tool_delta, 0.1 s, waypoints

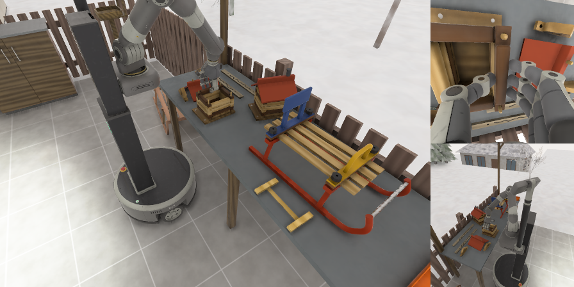R -46 726 1237, -12 97 21, -50 -24 83, 19, tips 0 -23 175, 30 19 178, 0 19 178, -30 19 178. Base. Camera 867, -1 69 72, 100 2 0

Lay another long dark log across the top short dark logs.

R500502501500500500506t500497500i500504500m500504500r500504500 B500500500
